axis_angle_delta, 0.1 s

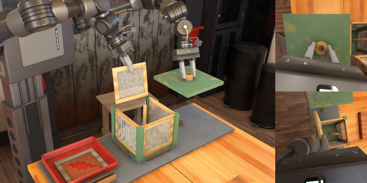R 513 160 1221, 30 32 -90, 95 -20 24, 7. L 665 381 1162, 38 -20 -91, -47 -89 0, 38. Base. Camera 1292 -702 1714, -58 68 -46, 75 66 2

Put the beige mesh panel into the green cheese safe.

right position: -0.2 0.0 -0.7; rotation: -0.05 -0.04 1.00 0.2; gripper: 0.0
left position: 0.0 0.0 0.1; rotation: -0.02 -1.00 -0.05 0.1; gripper: 0.0
base: 0.0 0.0 0.0
